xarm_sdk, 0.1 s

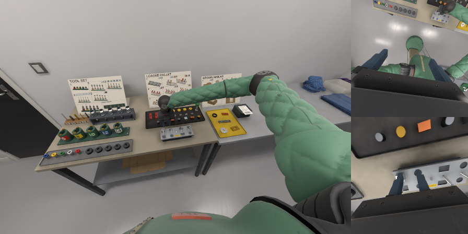R 710 -48 85, 0 0 -100, 5 -100 0, 34. L 418 264 870, 0 -1 -100, 0 -100 1, 110. Base. Head -10 45. Camera 142 -10 740, 69 -12 -71, -17 -98 0
right.set_servo_cartesian([710.2, -48.1, 85.5, 179.9, -0.1, 2.6])
right.set_gripper_position(261)
left.set_servo_cartesian([418.5, 264.4, 869.7, 179.7, -0.1, 0.0])
left.set_gripper_position(850)
base.move(0.0, 0.0, 0.0)
head.move(-10.0, 44.9)

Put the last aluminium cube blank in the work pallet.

right.set_servo_cartesian([738.1, -97.2, 80.0, 179.8, 0.0, 5.1])
right.set_gripper_position(307)
left.set_servo_cartesian([419.5, 262.1, 869.9, 179.8, 0.0, 0.0])
base.move(0.0, 0.1, 0.0)
